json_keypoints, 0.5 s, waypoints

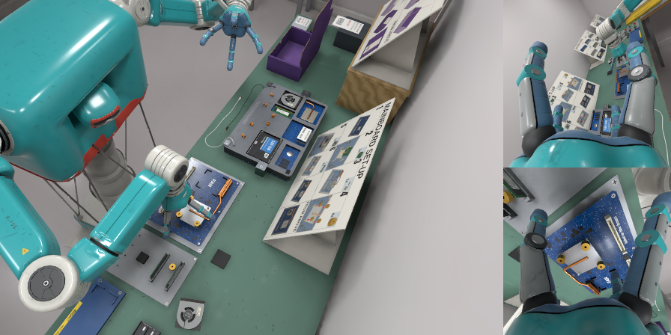R 395 -134 58, -1 0 -100, -12 99 1, 126, tips 0 -73 124, 94 0 110, 0 72 123, -96 0 109. L 380 231 315, 31 -95 -7, -95 -31 5, 126, tips 0 73 123, 73 0 123, 0 -73 123, -73 0 123. Base. Camera 661 -440 866, -14 53 -84, 92 37 8
{"right": {"points": [396.1, -134.7, 178.1, 403.8, -206.7, 57.7, 386.2, -61.7, 58.5], "thumb": [0.0, -72.9, 123.5], "index": [94.2, 0.0, 110.4], "middle": [0.0, 71.8, 123.3], "ring": [-95.9, 0.0, 108.8]}, "left": {"points": [343.3, 344.8, 323.2, 311.2, 208.1, 318.1, 449.8, 253.8, 311.5], "thumb": [0.0, 72.7, 123.1], "index": [72.8, 0.0, 123.1], "middle": [0.0, -72.8, 123.1], "ring": [-72.8, 0.0, 123.1]}, "base": [0.0, 0.0, 0.000]}

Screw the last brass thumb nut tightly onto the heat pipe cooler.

{"right": {"points": [404.7, -153.4, 194.0, 441.7, -196.8, 73.6, 364.9, -110.4, 74.4], "thumb": [0.0, -56.8, 123.0], "index": [96.2, 0.0, 108.7], "middle": [0.0, 51.1, 122.7], "ring": [-96.0, 0.0, 108.8]}, "left": {"points": [343.4, 344.8, 323.1, 311.3, 208.1, 318.0, 449.9, 253.9, 311.5]}}
